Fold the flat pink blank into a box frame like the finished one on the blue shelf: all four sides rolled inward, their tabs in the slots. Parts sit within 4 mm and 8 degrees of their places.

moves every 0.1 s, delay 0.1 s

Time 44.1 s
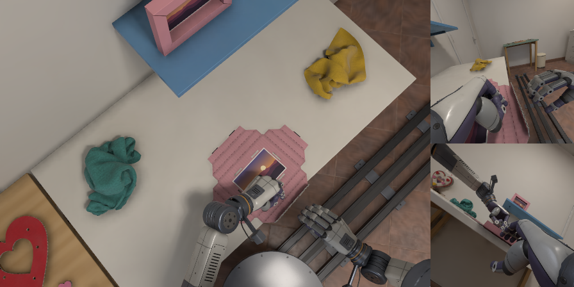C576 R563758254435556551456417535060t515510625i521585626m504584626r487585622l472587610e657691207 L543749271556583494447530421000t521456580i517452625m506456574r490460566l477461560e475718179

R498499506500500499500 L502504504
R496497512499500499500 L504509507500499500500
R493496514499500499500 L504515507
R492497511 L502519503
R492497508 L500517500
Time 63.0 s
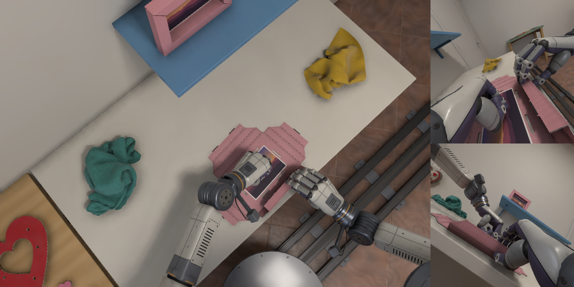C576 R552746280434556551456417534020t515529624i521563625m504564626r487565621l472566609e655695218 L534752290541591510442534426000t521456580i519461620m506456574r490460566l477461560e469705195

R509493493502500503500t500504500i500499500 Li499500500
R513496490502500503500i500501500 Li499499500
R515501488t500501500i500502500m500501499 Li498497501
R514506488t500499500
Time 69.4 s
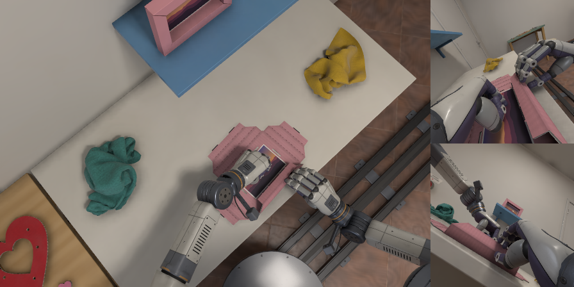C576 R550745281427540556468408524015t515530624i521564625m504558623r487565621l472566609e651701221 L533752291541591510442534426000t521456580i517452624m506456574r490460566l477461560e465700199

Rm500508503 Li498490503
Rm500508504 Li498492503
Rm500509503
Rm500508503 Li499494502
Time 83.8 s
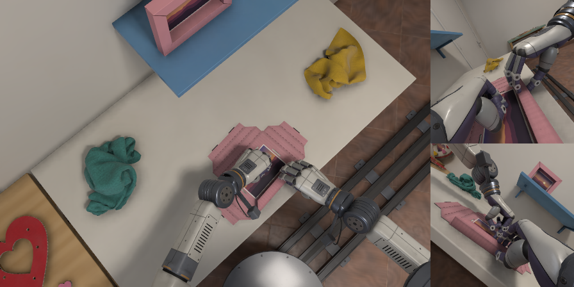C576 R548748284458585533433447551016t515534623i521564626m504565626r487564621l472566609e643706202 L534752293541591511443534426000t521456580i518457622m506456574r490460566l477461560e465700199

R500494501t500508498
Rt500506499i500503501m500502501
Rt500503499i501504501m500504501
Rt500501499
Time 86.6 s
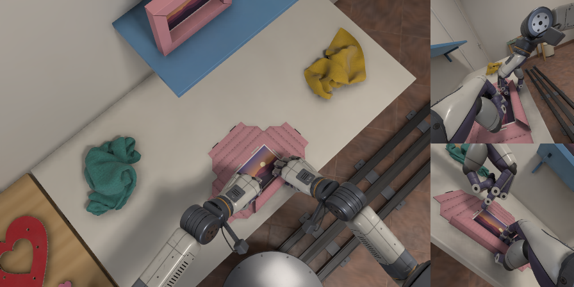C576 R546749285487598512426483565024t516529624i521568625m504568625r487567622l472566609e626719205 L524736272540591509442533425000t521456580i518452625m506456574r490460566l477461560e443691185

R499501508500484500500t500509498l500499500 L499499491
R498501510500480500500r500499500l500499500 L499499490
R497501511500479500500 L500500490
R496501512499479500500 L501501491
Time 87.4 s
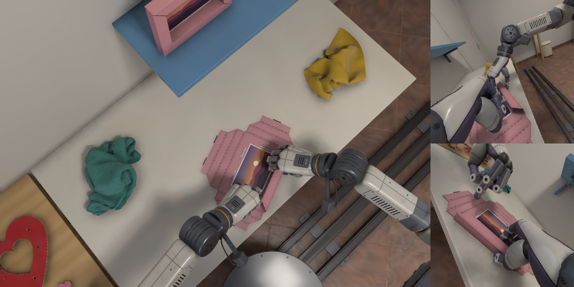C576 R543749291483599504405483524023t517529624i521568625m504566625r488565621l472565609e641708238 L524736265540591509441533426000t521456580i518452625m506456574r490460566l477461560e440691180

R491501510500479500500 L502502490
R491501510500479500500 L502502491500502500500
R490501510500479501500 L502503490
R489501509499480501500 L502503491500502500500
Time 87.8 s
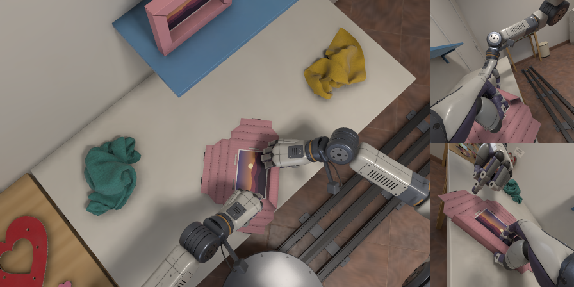C576 R540749295483599500402483496023t516529624i521567625m504567625r488565622l472565609e639704254 L525737261540591508440533427000t521456580i518452625m506456574r490460566l477461560e439692177

R487501508500480500500 L502502490
R486501508500479500500 L502502490500502500500
R486501507500479500500 L502502490
R486501507500479500500 L502503491500502499500
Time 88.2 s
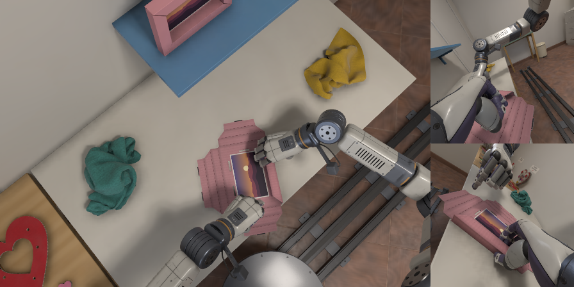C576 R535749298484599495406483469023t516529624i521567625m504567625r488565622l472565609e631704264 L526738257540591508438533429000t521456580i518452625m506456574r490460566l477461560e438692175

R485501506500480500500 L502502491
R484501506500479500500 L502502491500502500500
R484501504500480500500 L502502491
R487501503500484500500 L501502492499502500500
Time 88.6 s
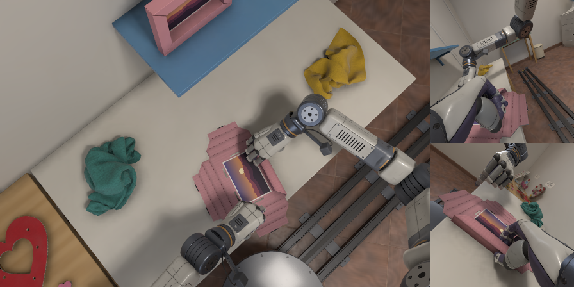C576 R530749301486598490419483444023t516529624i521567625m504567625r488565622l472565609e618705273 L527739253541591507437533430000t521456580i518452625m506456574r490460566l477461560e438693173

R491501502500489500500 L501502494
R496501501500494500500t497509498i500494499r500498499
hold
L500500500
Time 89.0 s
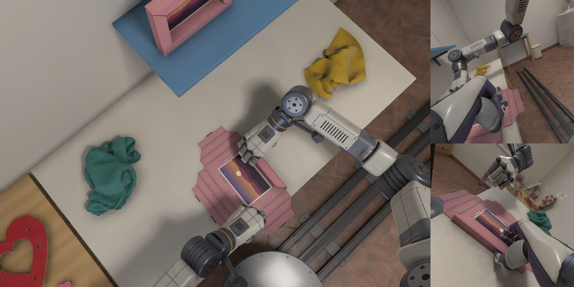C576 R526749302487598488430483431023t516529624i521567625m504567625r488565622l472565609e610705277 L527739251541591505436533431000t521456580i518452625m506456574r490460566l477461560e437693172

hold
hold
R497501502500497500500t497512496i500492498m501496498
R495501503500494500500t499523492i499486496m501493497r500497499 L500500500
R495501503500495500500t500532486i499481494m500491496r500496499
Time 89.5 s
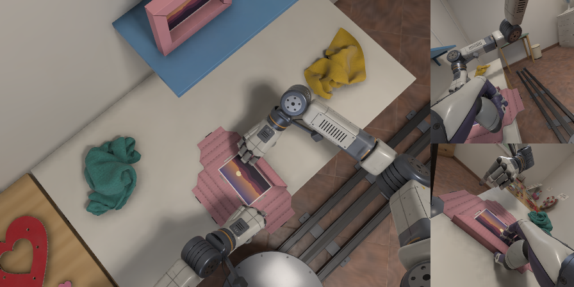C576 R525749302488598488431483429023t515529624i521567625m504566625r488565621l472565609e609705278 L527739251541591505436533431000t521456580i518452625m506456574r490460566l477461560e437693172

Rt500525491i499486496m500493498r500497499
Rt500508498i500495499m500498499r500499500
R500501500t500498500i501501500m500501500r500501500l500501500
Rt500496500i501503500m500503500r500503500l500504500
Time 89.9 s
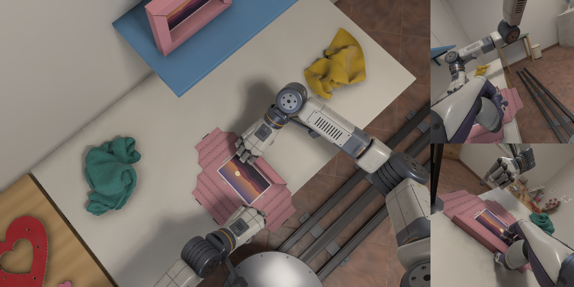C576 R525749302488599487434483427023t515529624i521568625m504567625r487566622l472565609e606704279 L527739251541591505436533431000t521456580i518452625m506456574r490460566l477461560e437693172

Rt500495500i500505500m500505500r500505500l500506500
Rt500492500i500506500m500506500r500507500l500510500
Rt500494500i500503500m500503500
hold
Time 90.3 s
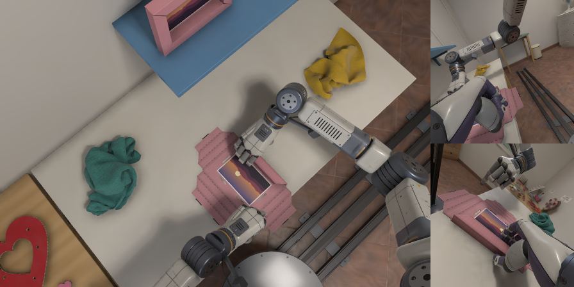C576 R525750302488599487434483427036t515522624i521574625m504573625r487572622l472574609e606705279 L527739251541591505436533431000t521456580i518452625m506456574r490460566l477461560e437693172

R500498500t500494501i500505500m500506501r500506500l500507500
R500487500t500489501i500510500m500511501r500511500l501509500
R502476499500502500500m500510500
R509474491500510501500l500504500
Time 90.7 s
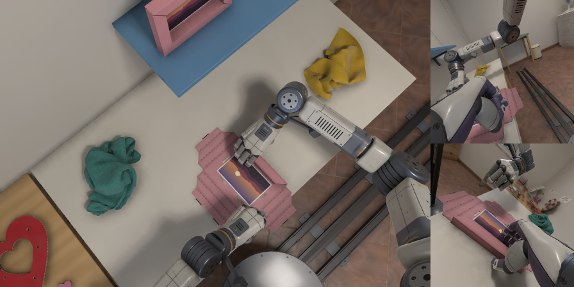C576 R524747302488598488434483427053t515513625i522581625m504581626r487581622l473583609e607704279 L527739251541591505436533431000t521456580i518452625m506456574r490460566l477461560e437693172

R517479480499520502500l499503500
R525487472498528502500 L501501500
R528491469498532503500l500501500e564495457 L503502501
R528494468498533503500e563493449 L503504502
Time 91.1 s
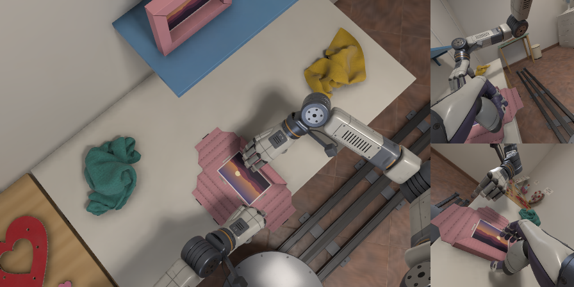C576 R531739295483598491416481449059t515510625i522584625m504584625r487584621l472587609e622702273 L527739251541591505436533431000t521456580i518452625m506456574r490460566l477461560e437693172

R527494467499534503500e557491443 L503505503
R525496468499533504500e548494436 L503506503
R522497468499533506500e536500425 L504506503
R518500471500532508500e521508413 L504506503
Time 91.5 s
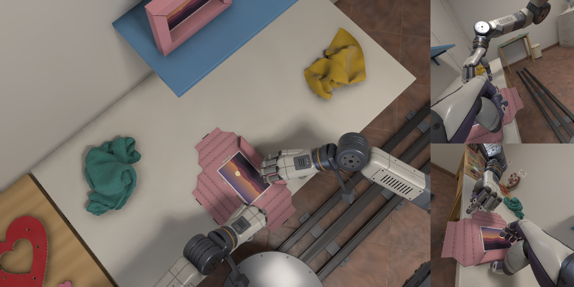C576 R541737283475597499403475492059t515509625i522584625m504584625r487584621l473587609e645700251 L528742252541591505436533431000t521456580i518452625m506456574r490460566l477461560e439694173

R513501474502531510500e505512403 L504506503
R509503475503532511500 L503506504
R508503475503531511500 L503506503
R508505474505528514500 L503505503
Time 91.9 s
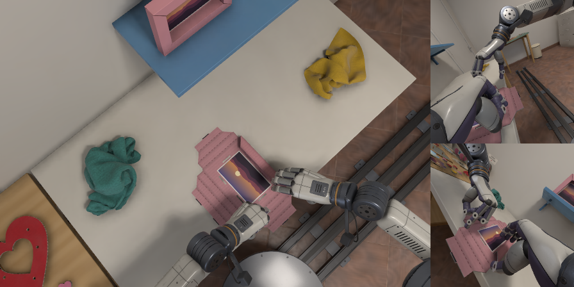C576 R546737273464592515413462532059t515509625i522584625m504584625r487584621l473587609e648704214 L530744253541591505436533431000t521456580i518452625m506456574r490460566l477461560e440695174

R508508474507523517500 L504505503
R508510477509517518500 L503505504
R509511482509512516500 L503505503
R509512485509509516500e535477540 L503504503
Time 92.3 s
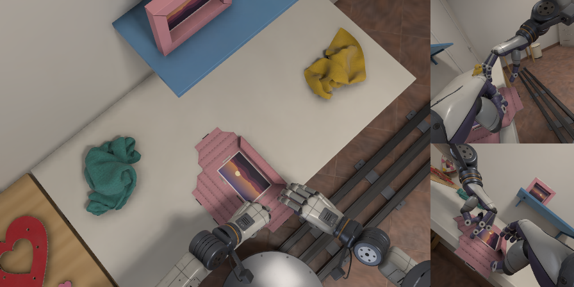C576 R548739264452580535436441549059t515509625i522584625m504584625r487584621l473587609e646695185 L531746254541591505436533431000t521456580i518452625m506456574r490460566l477461560e442696176

R507515485507508521500 L503504503
R506518484505507527500 L503505503
R505521488500506531500 L503506503
R503521494495504532500 L504505503
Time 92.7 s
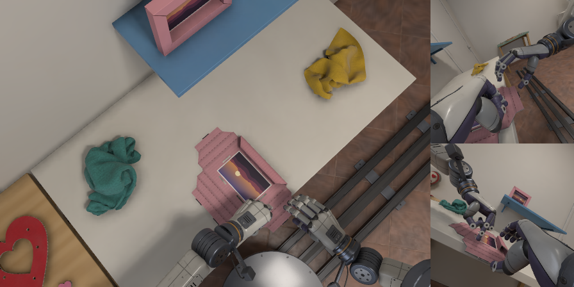C576 R550745258435560547463421549059t515509625i522584625m504584625r487584621l473587609e656690202 L533748256541591505436533431000t521456580i518452625m506456574r490460566l477461560e443697177

R496515502495502524500 L503504503
R488507508497501513500 L502503502
R487500508 L501502501
hold
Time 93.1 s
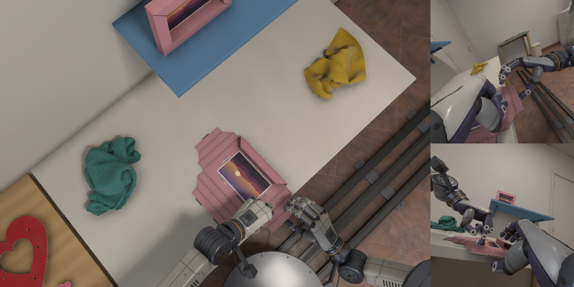C576 R548750259422542547488417554059t515509625i522584625m504584625r487584621l473587609e651700210 L534749257541591505436533431000t521456580i518452625m506456574r490460566l477461560e445698178

hold
hold
hold
hold
R500500499
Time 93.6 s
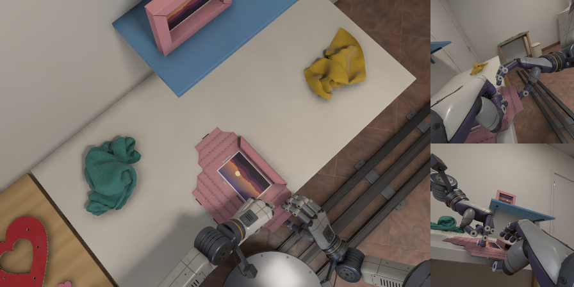C576 R547749259422542547487417554059t515509625i522584625m504584625r487584621l473587609e650701210 L534749257541591505436533431000t521456580i518452625m506456574r490460566l477461560e445698178

R500499499
hold
hold
hold
R500500499 L500506500
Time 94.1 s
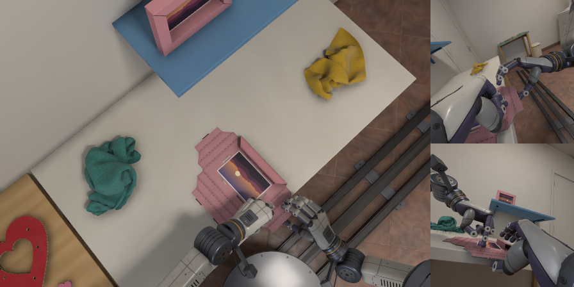C576 R547749259422542547487417554059t515509625i522584625m504584625r487584621l473587609e650701209 L534749257541591505436533431000t521456580i518452625m506456574r490460566l477461560e445698178

R501499499 L501513499500499500500
R501498499 L501520499
R501497500 L500521499e505506500
R500495501 L499521498
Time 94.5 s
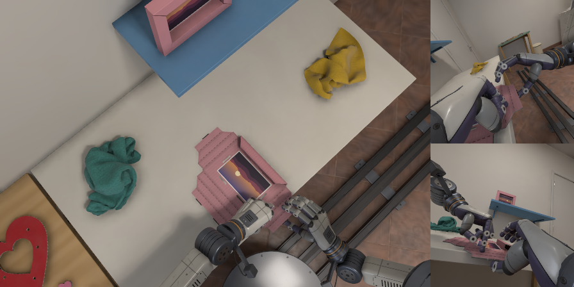C576 R547748258422542547487417554060t515509625i522584625m504584625r487584621l473587609e650700209 L534752257542591507437534431000t521456580i518454624m506456574r490460566l477461560e446700177

R500492502 L499521497i499497501
R499489503t501501499 L500521497
R498488504 L500521496i499496501
R498489505t502505500e504496504 L500521496i499495502
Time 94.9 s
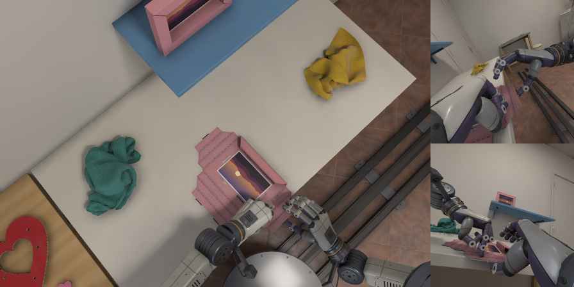C576 R547745258422542547487417554064t514505624i522584625m504584625r487584621l473587609e651699209 L534752257542590508437535431000t521456580i518455624m506456574r490460566l477461560e446700178

R497490505t502507500
R496491506t502509500 L501521495i499495502
R495492507t503510500
R495495508t503510500 L502521495
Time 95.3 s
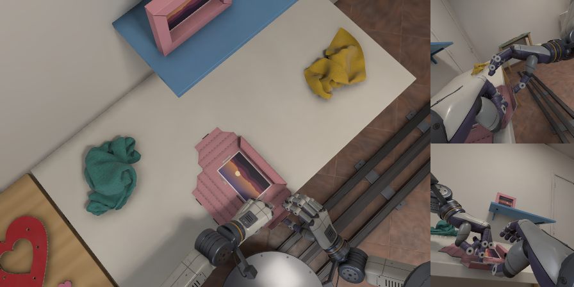C576 R546742260422542547487417554064t514504624i522584625m504584625r487584621l473587609e652698210 L534752257542590508437535431000t521456580i518454624m506456574r490460566l477461560e446700177

R494497509t503511500 Li498495502
R494498509
R495500508t503510501
R497501505
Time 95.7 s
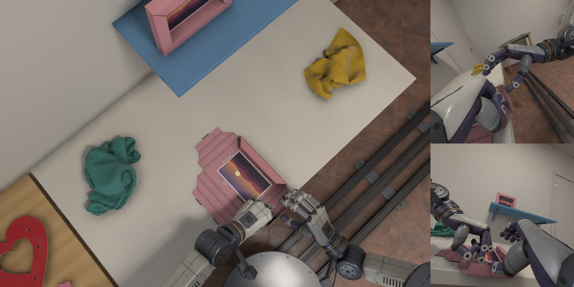C576 R544740262422542547487417554060t515509624i522584625m504584625r487584621l473587609e652699210 L534752257542590508437535431000t521456580i517453624m506456574r490460566l477461560e446700177

Li498494502
R499501503t500505500 Li498493502
Li498494502
Rt500503500
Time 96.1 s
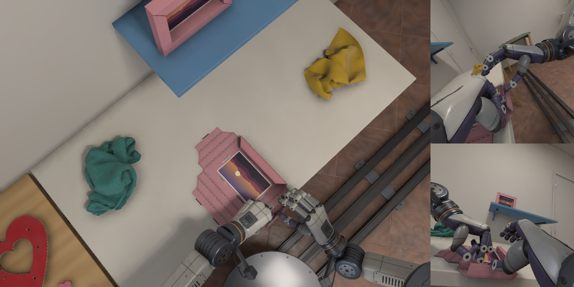C576 R543740262422542547487417554056t517513625i522584625m504584625r487584621l473587609e651699210 L534752256542590508437535431000t521456580i517453624m506456574r490460566l477461560e446700177

Rt499502500
Rt499501500
R502502501
R506504497t499500499 L502521497
R510507493t498500499 L501521498
R511510490t498498499
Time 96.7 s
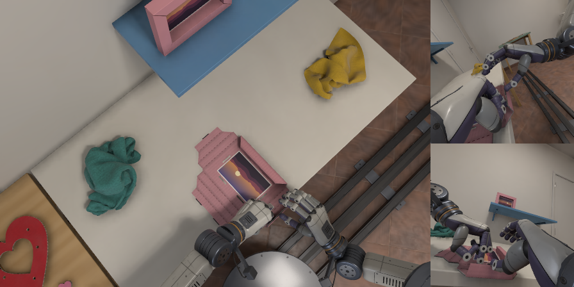C576 R544740261422542547487417554056t517513625i522584625m504584625r487584621l473587609e652699210 L534752256542590508437535431000t521456580i517453624m506456574r490460566l477461560e446700177

R511513488501499498500 L500519499
R509514485503499495500t499497500 L500515499i498493502
R507515483506499491500 L500508499
R504515480508500488500t500498501 L500499499496500500500
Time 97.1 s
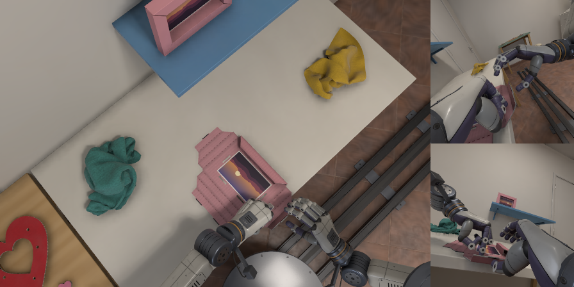C576 R548744256423543547485416552058t515511624i522584625m504584625r487584621l473587609e653697209 L534752256542590507437535431000t521456580i517453624m506456574r490460566l477461560e446700177

R506517479509500487500 L500494505494500497500
R510518480508499487500 L502492514493500495500
R511521485507499487500 L501496519491500493500i500504499
R506523491506499487500 L500503520489500490500i501505499
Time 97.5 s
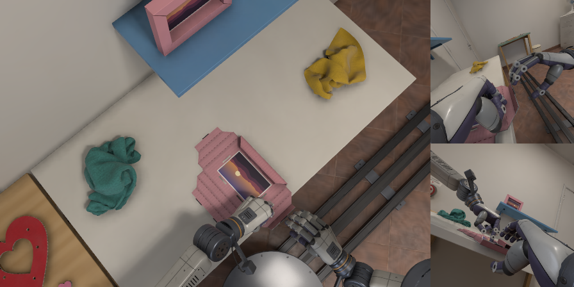C576 R551751248431550552470415543060t515509625i522584625m504584625r487584621l473587609e653695203 L534750258545590501438532429000t521456580i516446626m506456574r490460566l477461560e446699179

R498520498504500490500 L499511515489500490500i501505499
R491513503502501493500 L499518508494500493500
R490507505500502497500 L500519502
R492501504 L499520498
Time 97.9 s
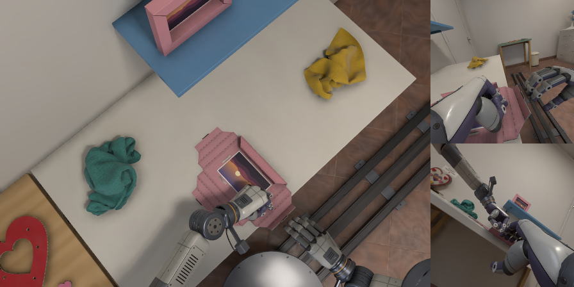C576 R552759247438556555458417538060t515509625i522584625m504584625r487584621l473587609e651697200 L535752264555583490441530425000t521456580i518454624m506456574r490460566l477461560e453703183

R494497505 L499521497
R494493509
R493493510 L500521497
R493495510 Li499497501
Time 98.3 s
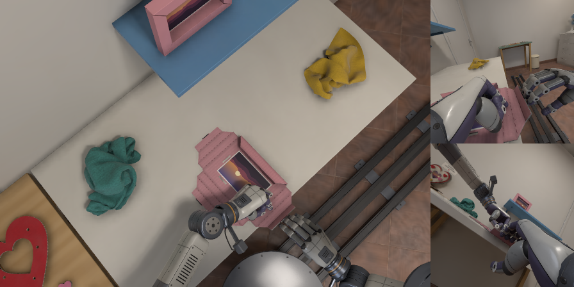C576 R549758248440557556458418538060t515509625i522584625m504584625r487584621l473587609e649698199 L535752264557582491442532425000t521456580i518455624m506456574r490460566l477461560e455705182

R492498510 L500521496
R492499511m500502501
R491502512 Li498496501
R492505511i499501500m500503501
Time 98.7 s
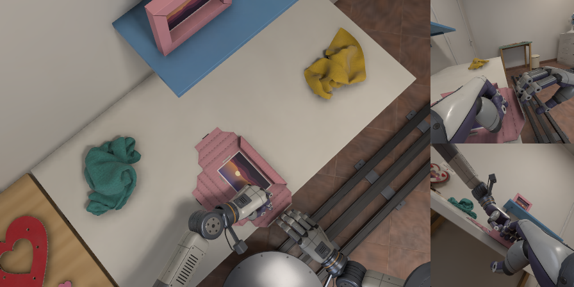C576 R546756251439557556458418538059t515509625i521583625m504583625r487584621l473587609e649699200 L535752264557582492442532425000t521456580i518455624m506456574r490460566l477461560e454705182

R493508510
R494510509 L500521497i498495501
R496512506m500503501
R498514503
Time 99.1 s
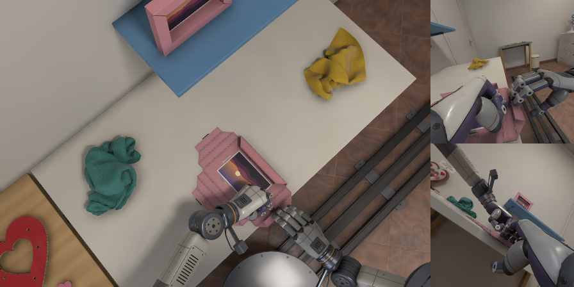C576 R544758254439556556459417538061t515509625i521584625m504585625r487584621l473587609e646702201 L535752264557582492442532425000t521456580i518455624m506456574r490460566l477461560e454705182

R500512502
R500508502i501499500 Li498494502
Ri501497500m500498500
Rm500496500
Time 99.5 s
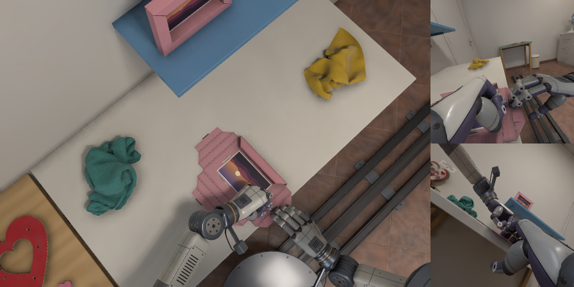C576 R543760254439555557459417538064t515509625i521587625m504589626r487586621l473587609e645704202 L535752264557582492442532425000t521456580i518454624m506456574r490460566l477461560e454705182

Ri500495501m500495500r501499500 Li498493502
R500505502i500494501m500494500
R501499501 L500520497
R503493499i501493500m500493499 L500519498i498493502e501500501
R507491495m500494499 L500518498i497492502e501500501
